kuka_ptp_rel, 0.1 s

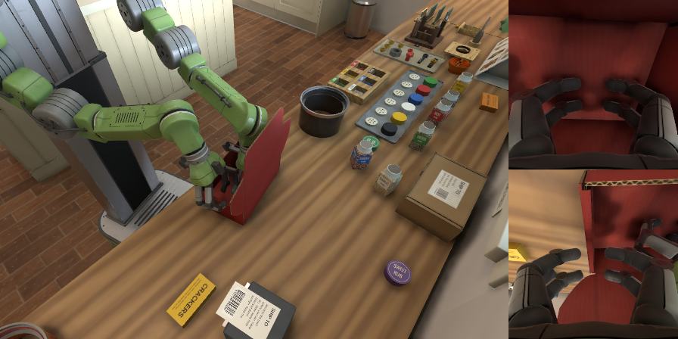R joints -14 -20 56 67 22 -96 -45, 546 -111 83, 40 -2 -92, 3 100 -1, 30, tips 18 -23 131, 18 23 131, -18 23 131, -18 -23 130. L joints -19 13 47 22 30 -97 -41, 550 32 0, 1 0 -100, 1 100 0, 31, tips 18 23 130, 18 -24 130, -18 -23 131, -18 23 130. Torso joints 735. Base. Camera 813 -456 727, -29 57 -77, 89 46 0

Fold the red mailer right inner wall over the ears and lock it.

R: PTP_REL {A1 1.47, A2 1.76, A3 1.45, A4 -3.08, A5 4.27, A6 -4.94, A7 1.02}
R: GRIP(30.0)
L: GRIP(37.0)
